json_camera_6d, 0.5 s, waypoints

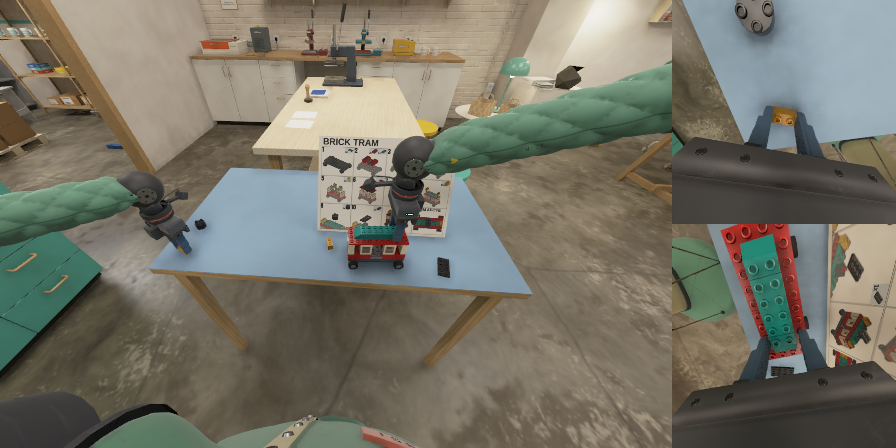R 159 17 603, -1 72 69, 0 -69 72, 40. L -466 69 680, 0 73 69, 89 31 -33, 30. Base. Head 6 43. Camera 541, 0 -73 -69
{"right": {"position": [0.159, 0.017, 0.603], "rotation": [-1.000, -0.006, -0.003, 0.002, -0.689, 0.725], "gripper": 0.040}, "left": {"position": [-0.466, 0.069, 0.680], "rotation": [0.456, -0.611, 0.647, 0.890, 0.310, -0.335], "gripper": 0.030}, "base": [0.000, 0.000, 0.000], "head": [0.107, 0.751]}

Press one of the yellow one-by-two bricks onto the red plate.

{"right": {"position": [0.192, -0.003, 0.585], "rotation": [-1.000, 0.014, -0.021, -0.025, -0.689, 0.724], "gripper": 0.045}, "left": {"position": [-0.466, 0.009, 0.622], "rotation": [0.464, -0.611, 0.642, 0.886, 0.323, -0.333], "gripper": 0.020}, "base": [0.000, 0.000, 0.000], "head": [0.108, 0.751]}
